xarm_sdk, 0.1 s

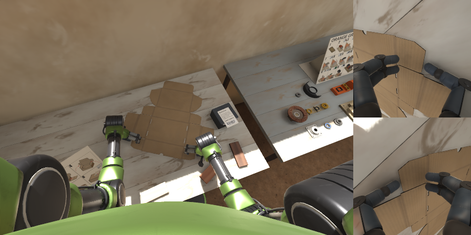R 345 -80 16, 9 46 -88, 17 87 47, 47, tips 0 -32 130, 12 32 131, -12 32 131. L 411 254 16, -10 -46 -88, 17 87 -47, 46, tips 0 31 129, 12 -32 131, -12 -32 131. Base. Camera 94 2 981, 44 1 -90, 2 -100 0
right.set_servo_cartesian([345.0, -80.4, 16.0, 152.1, -0.2, 168.8])
right.set_gripper_position(316)
right.move_thumb(0.0, -31.8, 129.6)
right.move_index(11.5, 32.2, 131.0)
right.move_middle(-11.5, 32.2, 131.0)
left.set_servo_cartesian([411.4, 254.3, 15.5, -152.0, -0.1, 168.5])
left.set_gripper_position(309)
left.move_thumb(0.0, 31.3, 129.3)
left.move_index(11.5, -31.6, 130.6)
left.move_middle(-11.5, -31.6, 130.6)
base.move(0.0, 0.0, 0.0)

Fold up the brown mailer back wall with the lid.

right.set_servo_cartesian([345.9, -80.2, 33.5, 152.0, -0.2, 168.8])
right.set_gripper_position(329)
right.move_thumb(0.0, -33.4, 129.7)
right.move_index(11.5, 31.5, 131.0)
right.move_middle(-11.5, 31.5, 131.0)
left.set_servo_cartesian([411.4, 254.5, 32.9, -151.9, -0.1, 168.5])
left.set_gripper_position(327)
left.move_thumb(0.0, 34.3, 129.3)
left.move_index(11.5, -32.4, 130.2)
left.move_middle(-11.5, -32.4, 130.2)
base.move(-0.1, -0.1, 0.0)
